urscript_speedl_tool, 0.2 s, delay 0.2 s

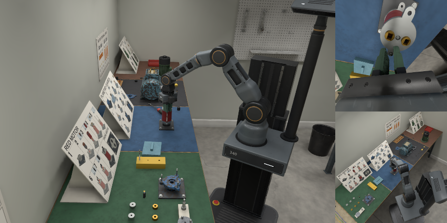R 25 705 1437, 0 100 0, 86 0 52, 14. Base. Camera 840, 2 45 89, 100 -4 0

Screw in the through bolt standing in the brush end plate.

speedl(in_tool([0.000, 0.000, 0.000, 0.00, 0.00, 0.00]), a=5)
rq_move(255)
set_base([0.000, 0.000, 0.00])
